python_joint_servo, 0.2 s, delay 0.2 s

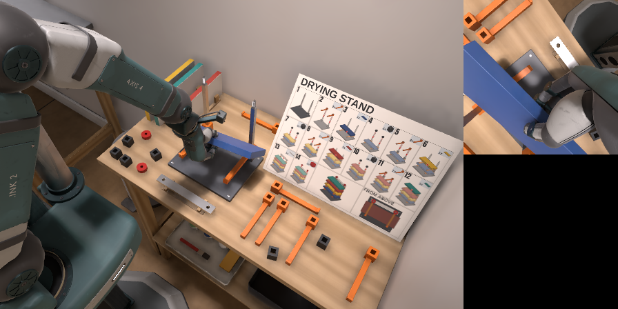R joints -86 22 123 16 169, 100 502 156, -7 82 -57, 12 -56 -82, 13, tips 16 32 124, 25 59 125, 6 59 126. Torso joints 612. Base. Camera 468 24 874, -33 51 -79, 84 55 1
arm.servo_j([-1.508, 0.382, 2.150, 0.287, 2.944])
arm.gripper.move(0.013)
arm.move_thumb(0.016, 0.032, 0.124)
arm.move_index(0.025, 0.059, 0.125)
arm.move_middle(0.006, 0.059, 0.126)
torso.move(0.612)
base.move(0.000, 0.000, 0.000)

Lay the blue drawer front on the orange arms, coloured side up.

arm.servo_j([-1.551, 0.507, 2.324, -0.297, 2.958])
arm.gripper.move(0.000)
arm.move_thumb(0.017, 0.052, 0.117)
arm.move_index(0.022, 0.049, 0.121)
arm.move_middle(0.006, 0.047, 0.120)
